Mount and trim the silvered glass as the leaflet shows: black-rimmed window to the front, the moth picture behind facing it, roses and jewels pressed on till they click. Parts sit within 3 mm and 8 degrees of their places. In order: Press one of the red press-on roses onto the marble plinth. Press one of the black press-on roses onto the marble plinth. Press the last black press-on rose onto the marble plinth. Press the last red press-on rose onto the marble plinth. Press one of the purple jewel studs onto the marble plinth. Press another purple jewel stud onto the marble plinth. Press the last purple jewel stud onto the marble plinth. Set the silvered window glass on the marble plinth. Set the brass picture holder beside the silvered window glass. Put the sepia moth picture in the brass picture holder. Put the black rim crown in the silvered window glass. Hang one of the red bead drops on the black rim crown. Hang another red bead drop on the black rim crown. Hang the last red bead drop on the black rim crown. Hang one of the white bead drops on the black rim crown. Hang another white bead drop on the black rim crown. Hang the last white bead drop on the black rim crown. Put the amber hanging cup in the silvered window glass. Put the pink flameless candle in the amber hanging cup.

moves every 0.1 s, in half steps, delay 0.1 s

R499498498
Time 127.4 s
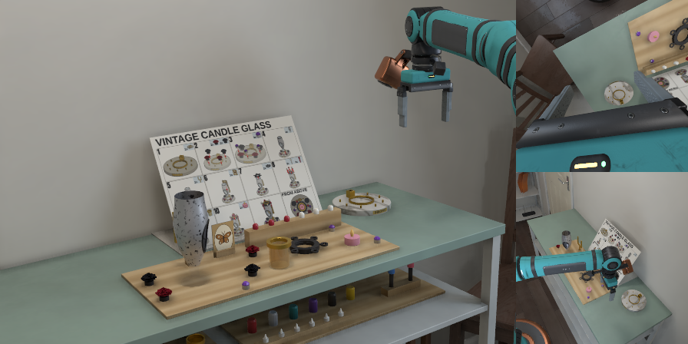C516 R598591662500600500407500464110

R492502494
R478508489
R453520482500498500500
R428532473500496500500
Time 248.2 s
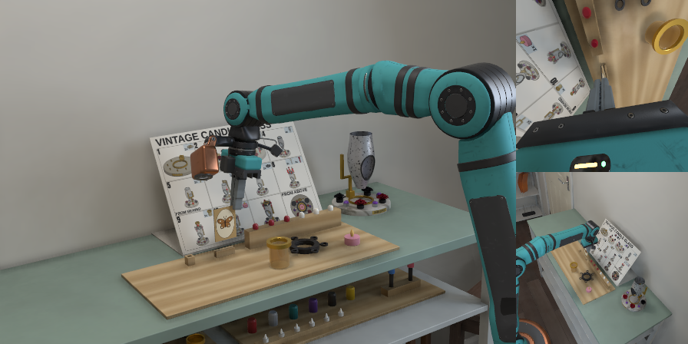C516 R483629634485598491554501416001

R569420605500488500500
R581426612500486500500
R590434612500488500500
R594440613499488498500
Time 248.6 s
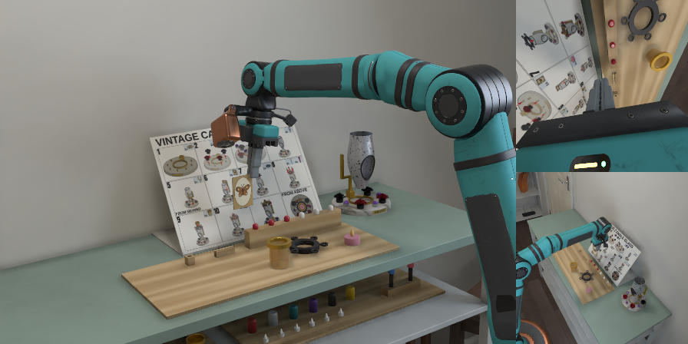C516 R494615653485598489560500420001

R598446612501490498500
R600448613502490499500
R602452612502490499500
R605456614500492500500
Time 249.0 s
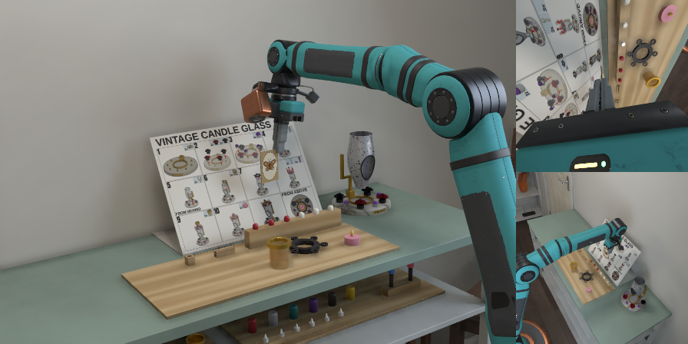C516 R511606673486598489566500424001

R603460614
R601464617499498498500
R600468619
R599472622501502498500
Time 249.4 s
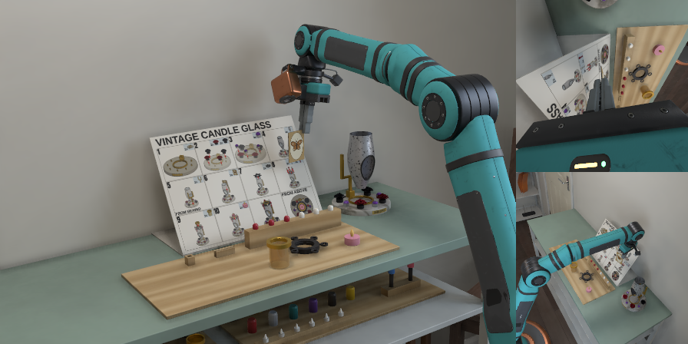C516 R528599693487598487568500427001

R601480621502506499500
R603488616502510499500
R610498604502516499500
R612506589500520500500
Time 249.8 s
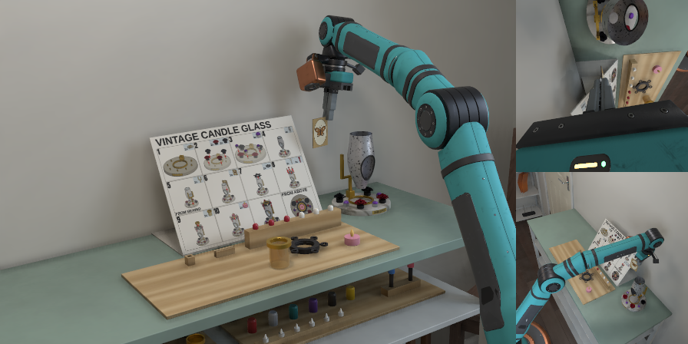C516 R546596715486598488565500424001

R605514564500522500500
R589522542499520498500
R560524521501514498500
R536522509501508498500
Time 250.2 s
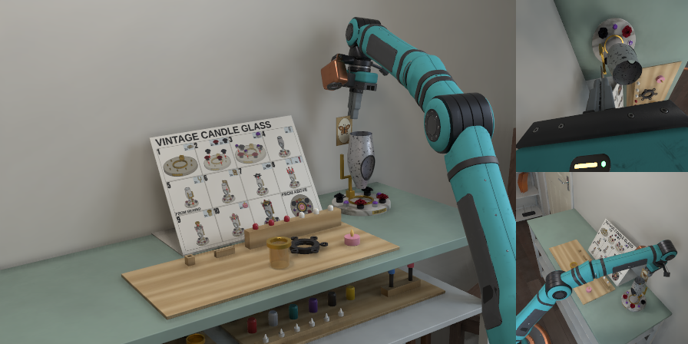C516 R564599726485598490555500416001

R515514502502504499500
hold
hold
hold
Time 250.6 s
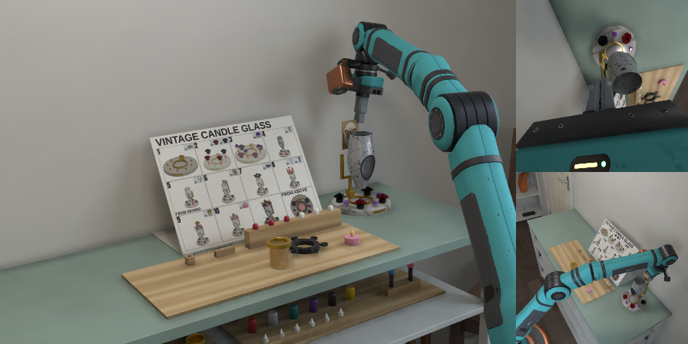C516 R567602727485598491553500415001

hold
hold
R497498497
R496498495
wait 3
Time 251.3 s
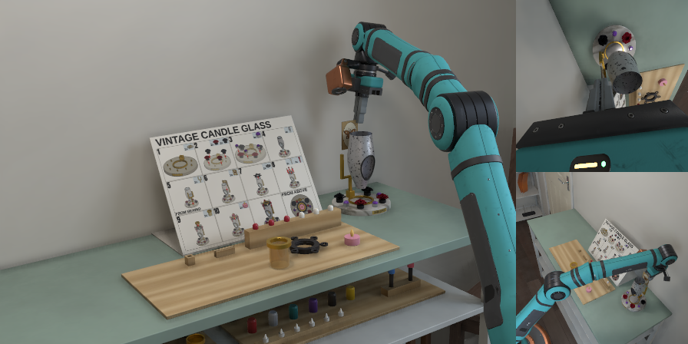C516 R566602727485598491553500415001

R499498498
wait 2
R500504500499500502500
R502508499495500505500
R502512501494500510500
R504510501494500510500
R504508499
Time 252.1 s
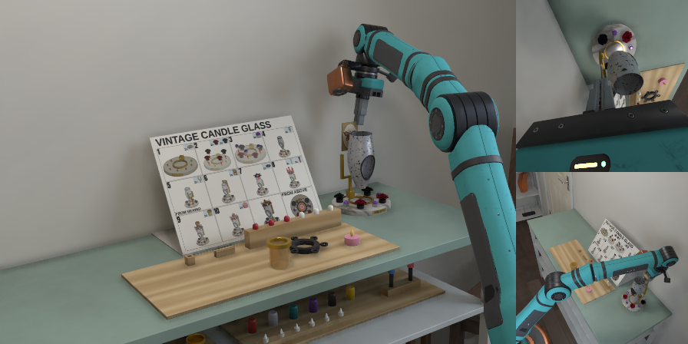C516 R567603727482598489553500415001

R501506498
R501504498
R502502499
hold
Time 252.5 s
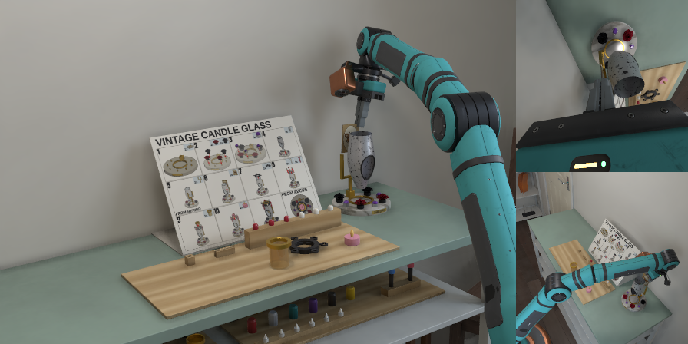C516 R567605727479597487553500415001

R500502500501500498500
R499502496503500495500
R496502495504500493500
R494504493504500493500
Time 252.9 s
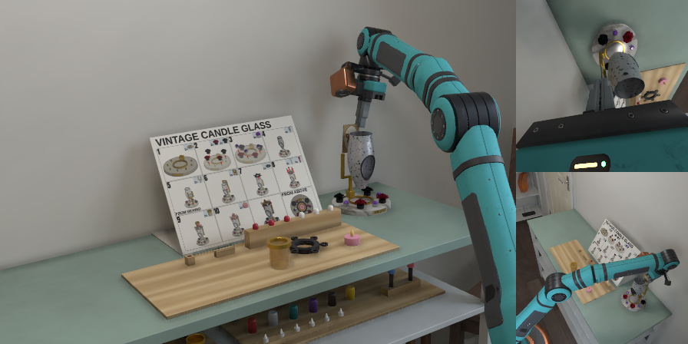C516 R568605728480597488553500415001

R493504496504500493500
R493506496
R495508497
hold
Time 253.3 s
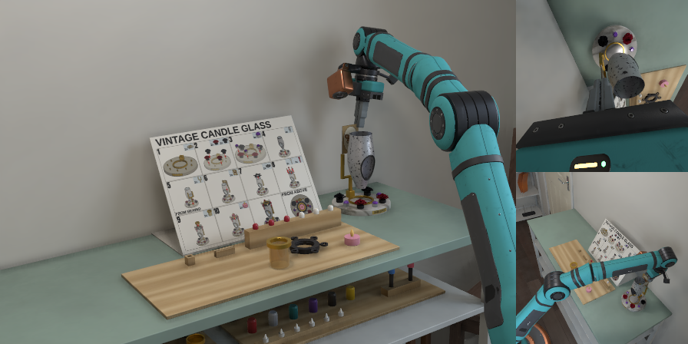C516 R567605727484598490553500415001

hold
R498498499
R497488497
R497480497
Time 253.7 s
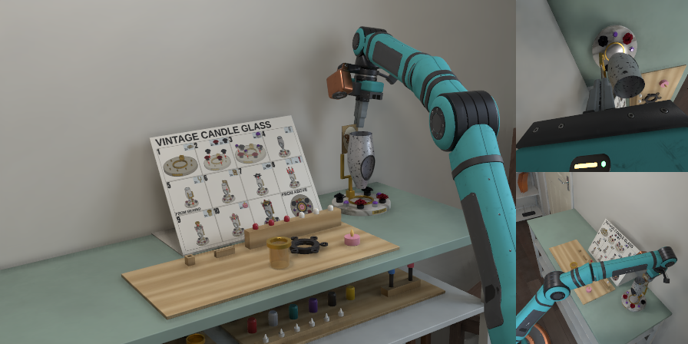C516 R567605727484598490553500415001

R499476496
R499482498502500499500
hold
hold
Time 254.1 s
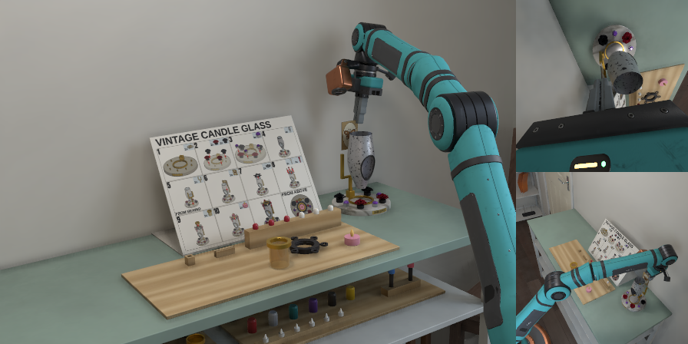C516 R566602727485598491553500415001

R499496496
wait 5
R501502498499502502500
R504508499495502505500
R506512498494502508500
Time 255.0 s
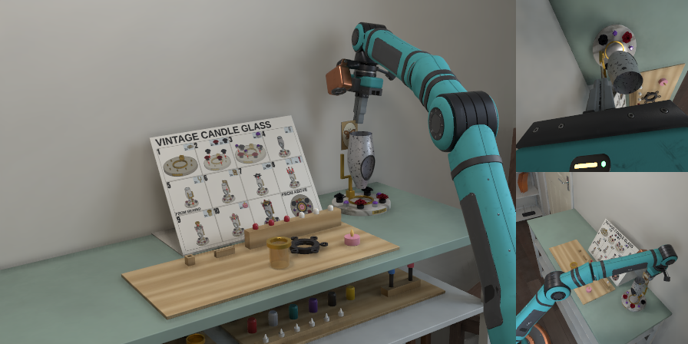C516 R566602727484598490552500415001

R504512499494500510500
R502508499
R501504498
R502502499
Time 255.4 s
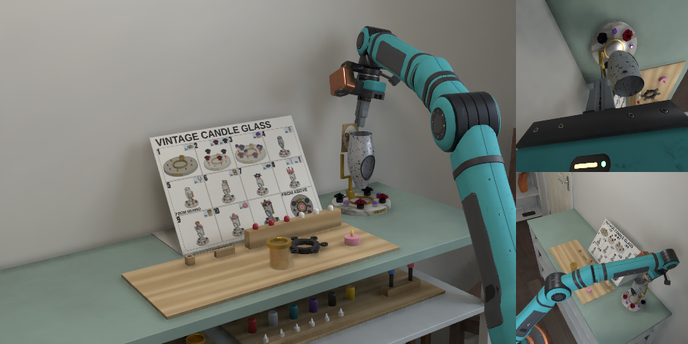C516 R567605727479597488552500415001

R504502499
R504500499501500498500
hold
R497496497503500495500
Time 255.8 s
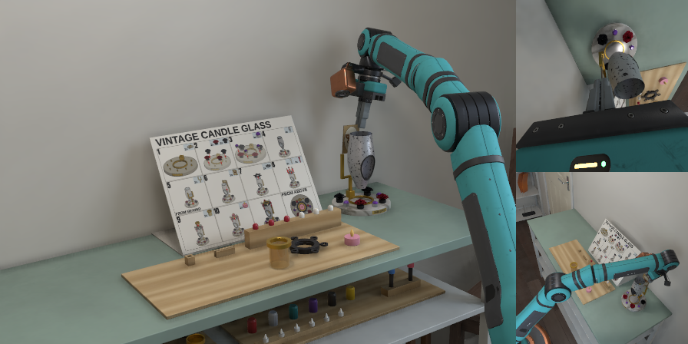C516 R568606728480597488552500415001

R495498497504500493500
R495500495506500492500
R494500493504500493500
R494500493
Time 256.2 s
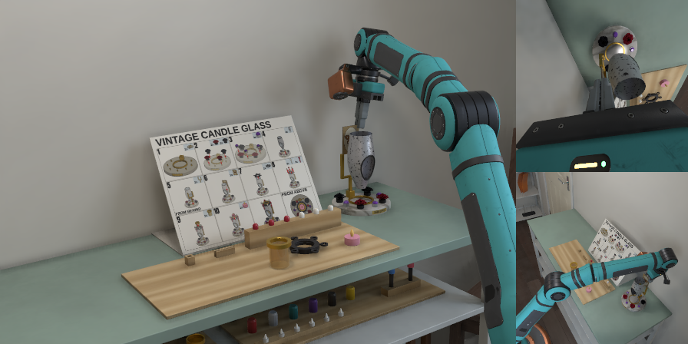C516 R567606727484598490552500415001

R495502495501500498500
hold
hold
hold
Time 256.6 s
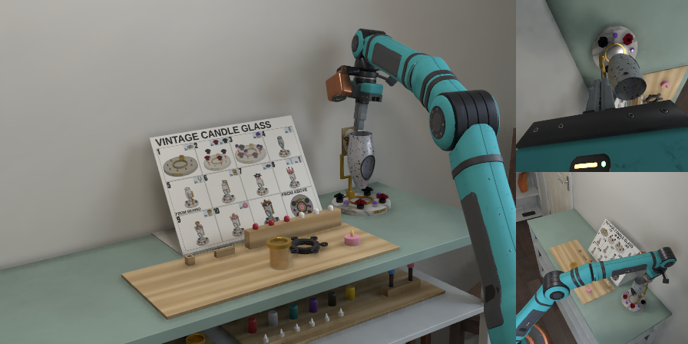C516 R567606727485598491552500415001

R499512498
R499526498
R499540498
R499546496
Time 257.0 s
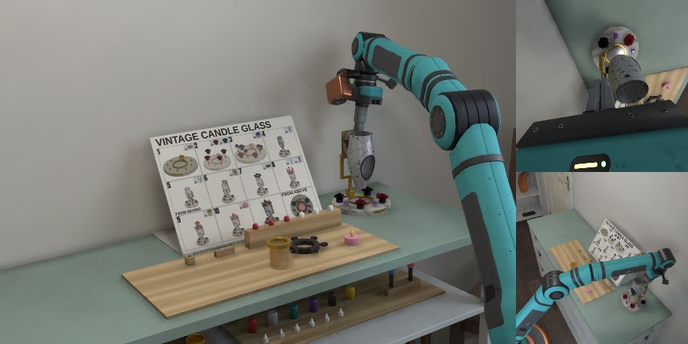C516 R567609727485598491552500415001

R499550496
R501548496
R501538498
R499526498
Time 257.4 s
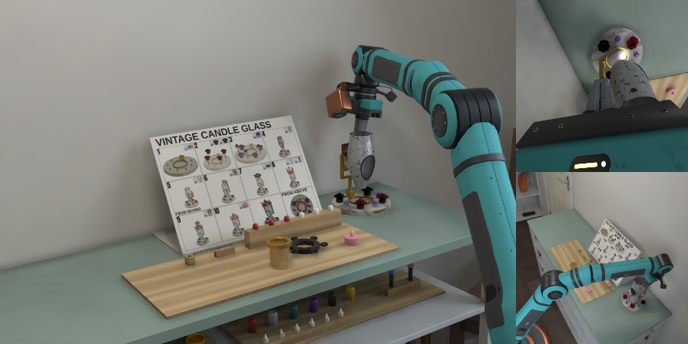C516 R567619727485598491552500415001

R499512498
R499504498
hold
hold
R499498498500500500510
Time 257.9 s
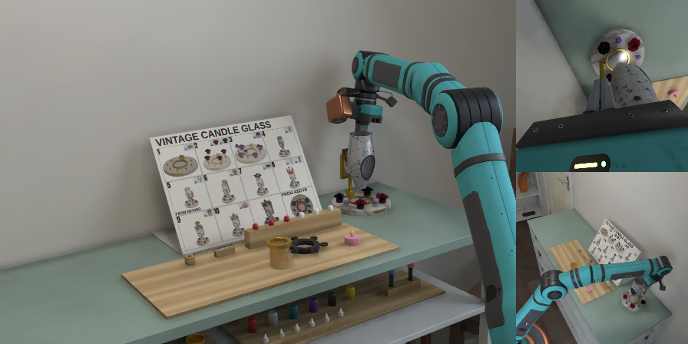C516 R567621727485598491552500415001

R499498496500500500507
hold
hold
R499496498
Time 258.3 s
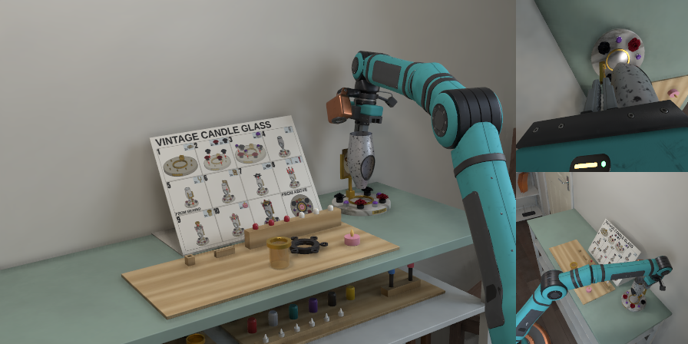C516 R567621727485598491552500415006

hold
hold
R499478498
R499458498
R499430498
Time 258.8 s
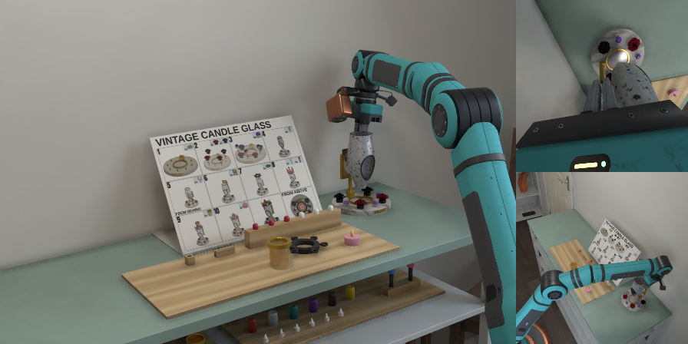C516 R567620727485598491552500415006

R499412496
R497410490500502500500
R490422478502504499500
R475442449501508498500
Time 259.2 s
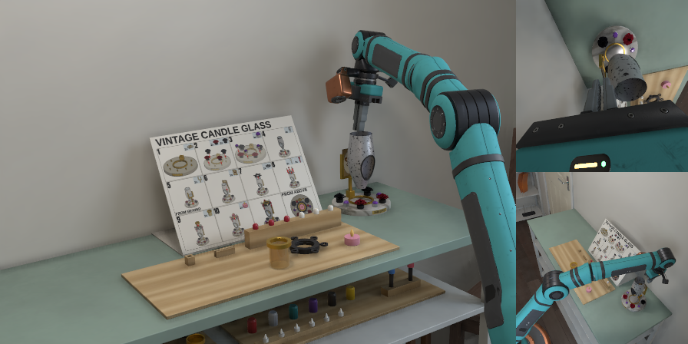C516 R566606726485598491552500414006

R460456416503512495500
R449476384503518495500
R441496365503522495514
R441518357503524495500
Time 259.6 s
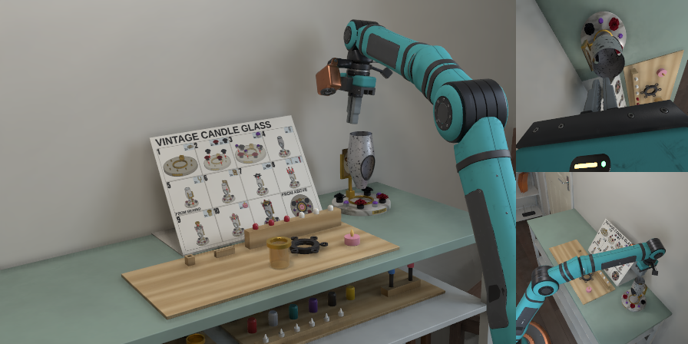C516 R559599711487599494544500410006

R440532355503524495531
R445546357503524495500
R448554361501526496530
R451562364501526496500
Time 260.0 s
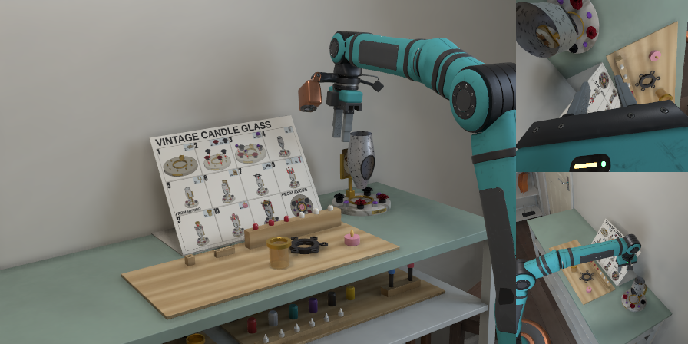C516 R549606686490599497530500405054

R453568364501524496521
R454572365501524496500
R454574367499524496500
R450578373499522496500
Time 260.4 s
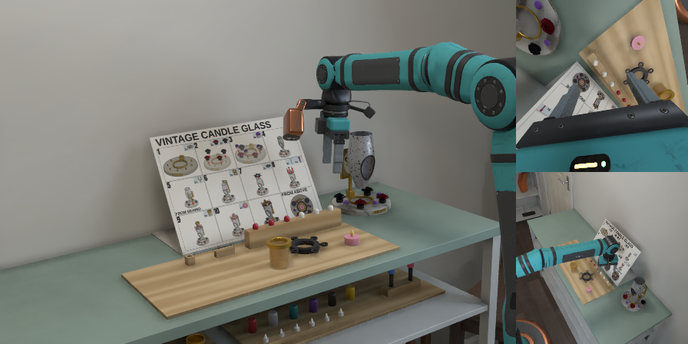C516 R540619663493600500515501401086

R447580378499522496500
R440586390500520494500
R438588405500518494500
R438584428498514494500
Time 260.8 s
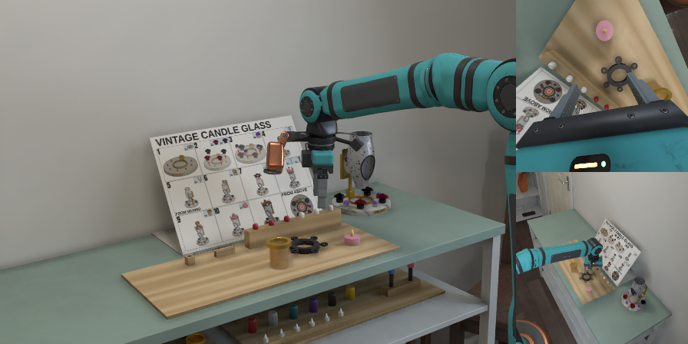C516 R531634642497600500501500400086

R449572450499510496500
R465556472
R481538485500502500500
R494520493
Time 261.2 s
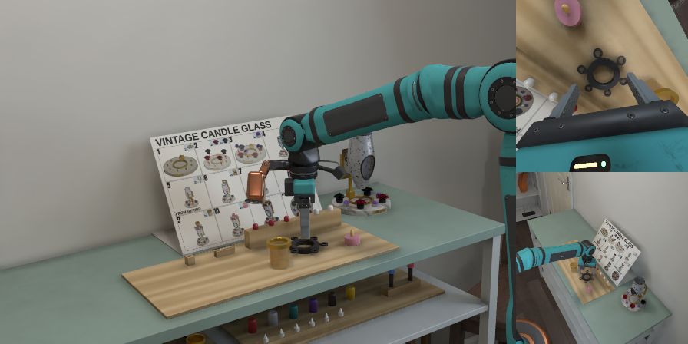C516 R522647634500600500495500400086

hold
hold
R502498499
hold
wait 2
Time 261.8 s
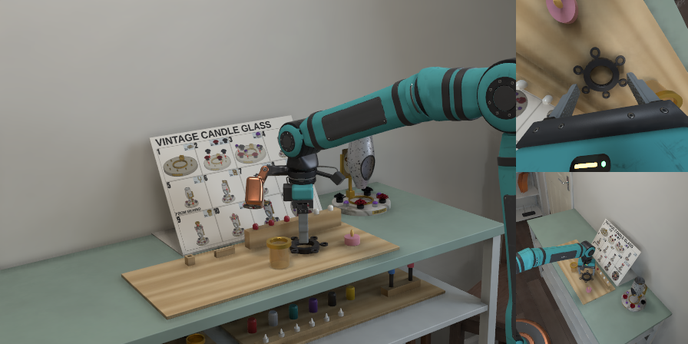C516 R521649633500600500495500400086

hold
R504498501
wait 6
R502496499
hold
hold
hold
